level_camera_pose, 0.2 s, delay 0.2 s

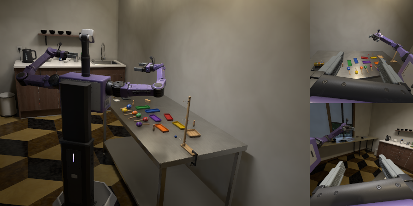R -123 364 2096, -94 7 33, 30 -26 92, 94. L -683 314 2151, 98 7 16, 16 4 -99, 94. Base. Camera 1669, 2 31 95, 100 -7 0
R469591774406507533530474592094 L329579788598507516516504401094 B500500500

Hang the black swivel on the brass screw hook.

L330579788 B512499386
